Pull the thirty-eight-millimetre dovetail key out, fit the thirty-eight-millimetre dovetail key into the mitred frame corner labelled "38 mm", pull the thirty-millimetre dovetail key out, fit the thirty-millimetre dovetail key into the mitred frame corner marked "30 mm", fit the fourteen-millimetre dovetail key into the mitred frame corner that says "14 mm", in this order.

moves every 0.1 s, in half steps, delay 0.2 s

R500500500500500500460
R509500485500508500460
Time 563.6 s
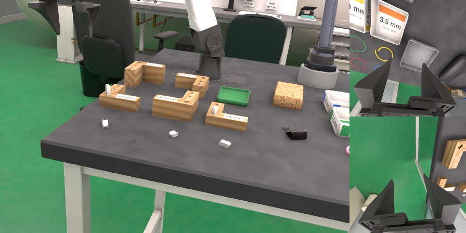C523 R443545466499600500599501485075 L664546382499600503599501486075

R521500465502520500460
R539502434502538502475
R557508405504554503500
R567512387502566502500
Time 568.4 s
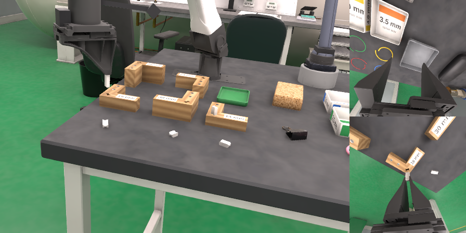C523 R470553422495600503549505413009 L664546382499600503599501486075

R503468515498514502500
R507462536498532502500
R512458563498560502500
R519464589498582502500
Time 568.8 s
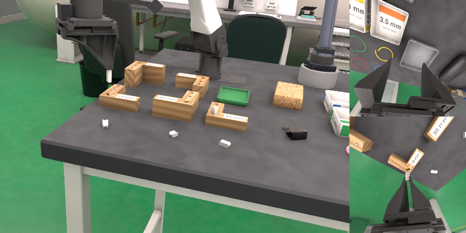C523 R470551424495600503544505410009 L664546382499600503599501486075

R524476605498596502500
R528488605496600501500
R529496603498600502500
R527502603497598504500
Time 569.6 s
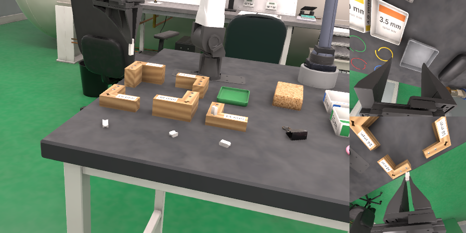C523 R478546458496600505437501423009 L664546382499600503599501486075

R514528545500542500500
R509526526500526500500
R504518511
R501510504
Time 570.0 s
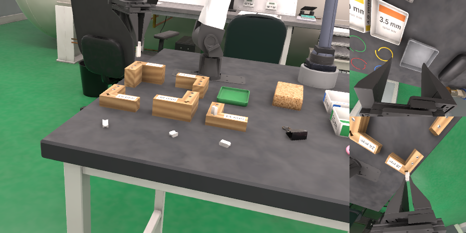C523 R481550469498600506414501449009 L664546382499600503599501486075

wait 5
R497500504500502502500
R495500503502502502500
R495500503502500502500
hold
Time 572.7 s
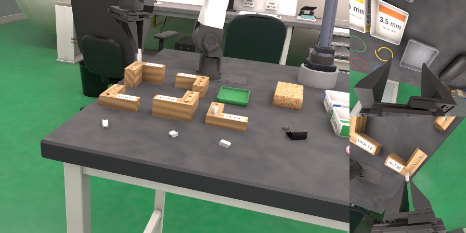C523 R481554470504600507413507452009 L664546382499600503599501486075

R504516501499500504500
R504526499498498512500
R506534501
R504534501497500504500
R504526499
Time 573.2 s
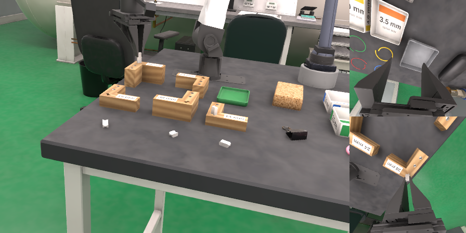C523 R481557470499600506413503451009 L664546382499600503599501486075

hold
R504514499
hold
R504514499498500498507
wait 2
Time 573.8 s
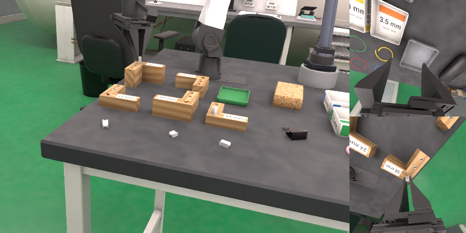C523 R481559470498600506413501451009 L664546382499600503599501486075

hold
R502506498
R501486496498500500500
R500468492498500502500
R495462493
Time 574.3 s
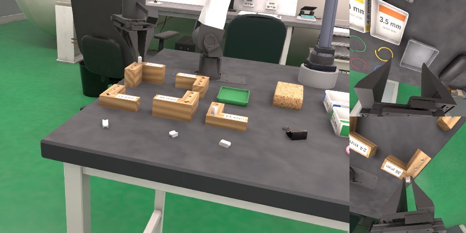C523 R482560470498600506413501451016 L664546382499600503599501486075

R491468494
R493480495
R497486495497500504500
R497490495
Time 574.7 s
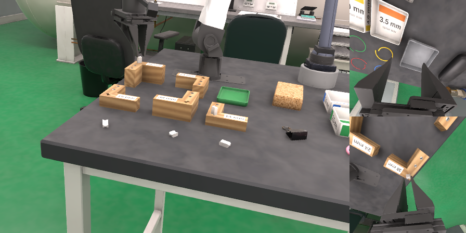C523 R482556470499600506413502452016 L664546382499600503599501486075

hold
R497492495498500502484
hold
hold
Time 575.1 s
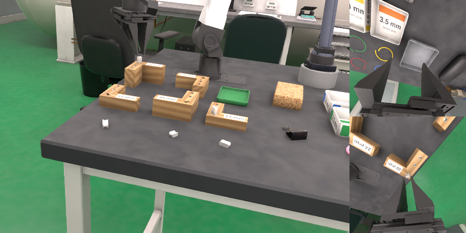C523 R481555470498600506413501451016 L664546382499600503599501486075

hold
R499494496
R500506498500500500500
R504520503501500496500
R509532506503500494500
R515540507506500491500
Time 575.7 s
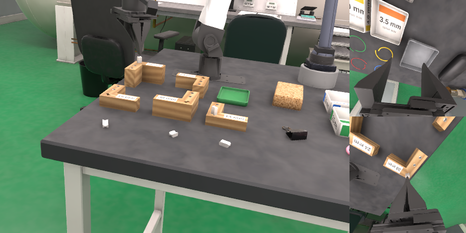C523 R481555470498600506413501451000 L664546382499600503599501486075

R517542509
R520548512506500489500
R522550512509500487500
R524546513509500485500
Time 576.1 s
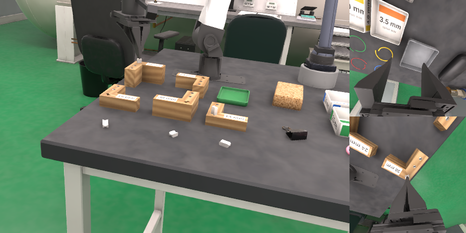C523 R481558470498600506413501451000 L664546382499600503599501486075

R526540515
R528536516509500485500
R528538516
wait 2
R522496494505490495524
R518462471500478500500
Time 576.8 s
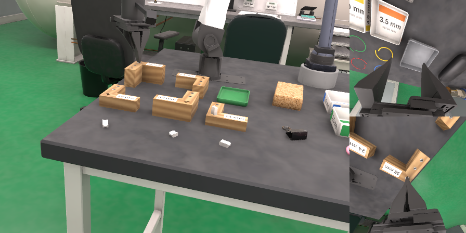C523 R481560470499600507412502452000 L664546382499600503599501486075

R533446435498456502500
R539444404497436507500
R561462388495420507500
R581478387498414502500
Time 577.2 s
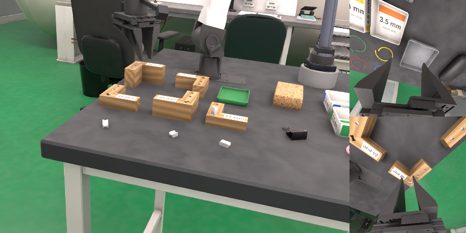C523 R486555463500600506423504437024 L664546382499600503599501486075

R587490387498414500500
R585496380498412500500
R585502378500412500500
R587504380500412498500
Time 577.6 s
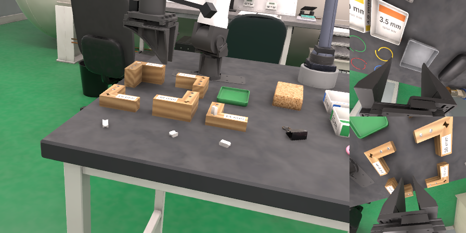C523 R500552441495600503466501406024 L664546382499600503599501486075

R583510388500418498500
R575514398500426498500
R564520415500438500500
R550522430500450500500
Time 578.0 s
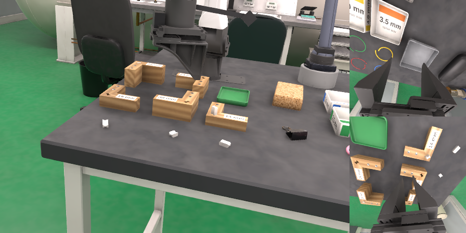C523 R515553420495600500520501402024 L664546382499600503599501486075

R536524452500464500500
R521524467500478498500
R512516482
R505508487
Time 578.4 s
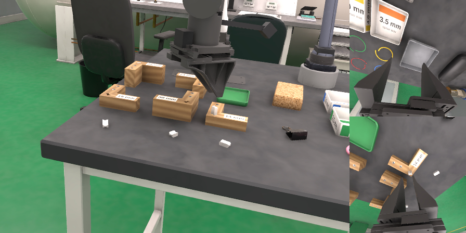C523 R524557409495600500547502412024 L664546382499600503599501486075

R502502488498496500500
hold
R504502491
hold
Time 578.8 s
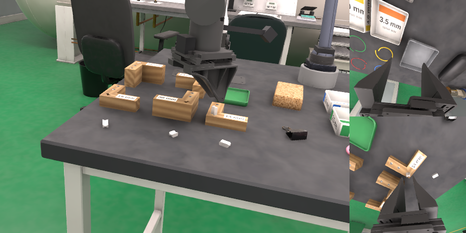C523 R524559408495600500549502413024 L664546382499600503599501486075

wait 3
R498518498500500500500
R497532504502500500500
R497538506
R499532506
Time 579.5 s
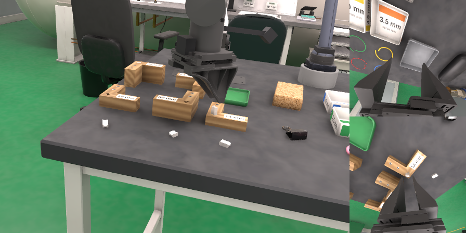C523 R524560408495600499549502413024 L664546382499600503599501486075

R497524504
R497520504
hold
hold
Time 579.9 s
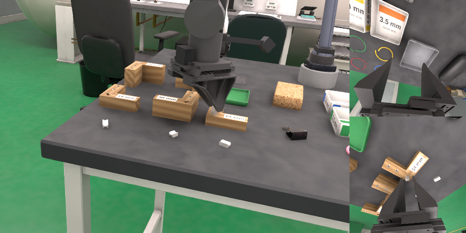C523 R524564408495600500549502413024 L664546382499600503599501486075

hold
R497510504502500498484
hold
hold
hold
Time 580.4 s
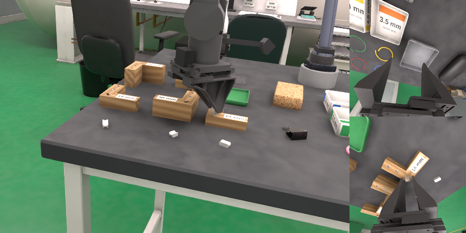C523 R524564408495600500549502413013 L664546382499600503599501486075

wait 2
R501478496496500499500
R502450490490500498500
R500438488488500498500
R503428486
R502426488488500500500
R500428490488500500500
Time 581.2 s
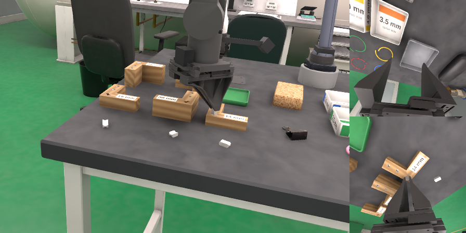C523 R524563408496600500549502413009 L664546382499600503599501486075

hold
R502456490
hold
hold
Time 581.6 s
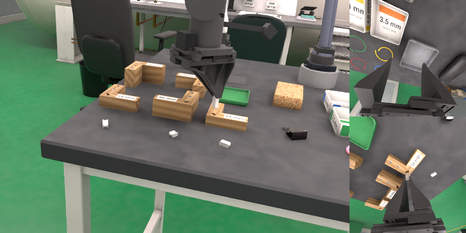C523 R523556407495600497549500413009 L664546382499600503599501486075

R496480501502484498500
R487472502504466501500
R479470502506440501500
R474478507508420502500
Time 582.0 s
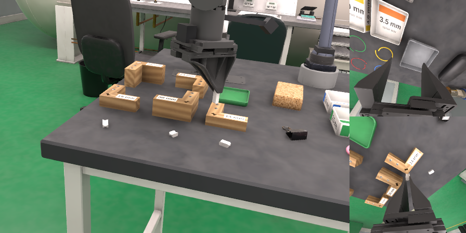C523 R523554408495600497551500414009 L664546382499600503599501486075

R474490509508406500500
R476494510508400500500
R474494507504400501500
R474494507502402500500
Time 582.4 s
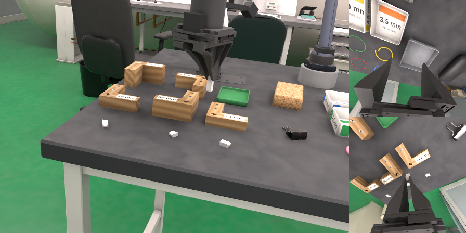C523 R520549409495600498585503447009 L664546382499600503599501486075

R476498506502408500500
R480504506502416500500
R484510509502428500500
R486516509500440500500
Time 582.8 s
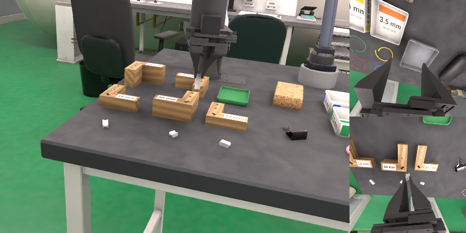C523 R514549410496600498600504507009 L664546382499600503599501486075

R493520507500458500500
R498520502498474500500
R500512500
R502504500498494500500
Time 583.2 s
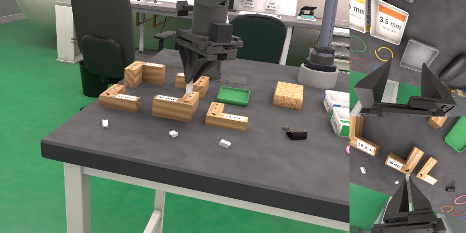C523 R511552412496600499589504545009 L664546382499600503599501486075

hold
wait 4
R502510500502498498500
R502520502509500498500
R503524505511500498500
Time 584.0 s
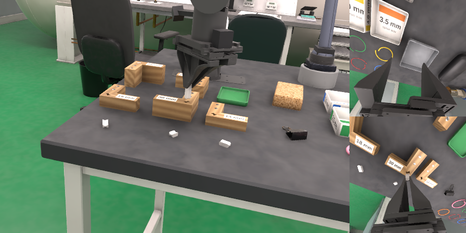C523 R510554412496600499587504549009 L664546382499600503599501486075

R504522503
R502514500504500499500
hold
hold
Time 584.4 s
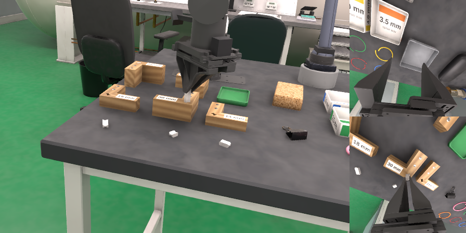C523 R510557412496600502587502549009 L664546382499600503599501486075

hold
R502514500498498500500
R504520501492498498500
R504528503494498499500
R504526503498498500500
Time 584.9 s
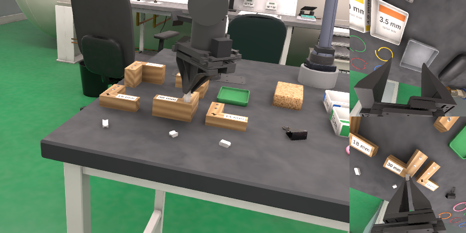C523 R510557412496600502587502550009 L664546382499600503599501486075

R501524504
R504516503502500498500
R504514503
hold
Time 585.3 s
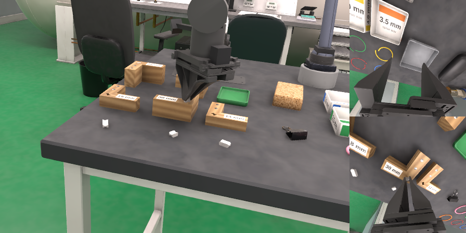C523 R510561412496600500587504550009 L664546382499600503599501486075

R504514503502498498507
hold
hold
hold
R502508500
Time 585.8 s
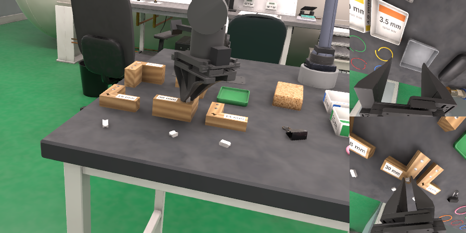C523 R510561412496600500587504550016 L664546382499600503599501486075

R502490498500500500500
R503470494498500502500
R502464492495502503500
R500470488
R500478490
hold
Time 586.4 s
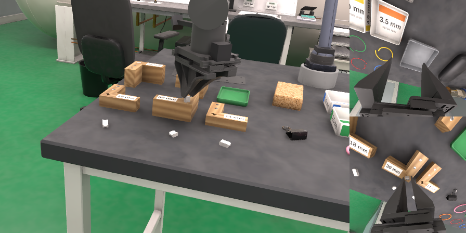C523 R510558412495600501587504549016 L664546382499600503599501486075

R501484494
hold
R501486496496500501484
hold
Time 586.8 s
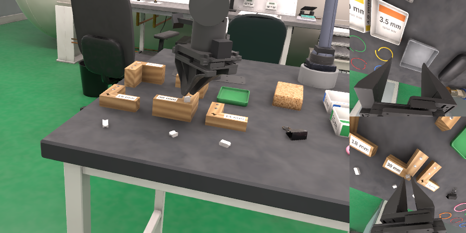C523 R510558412495600500587504549016 L664546382499600503599501486075

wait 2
R501488496
R500500498498498500500
R502512500
R506532503503498496500
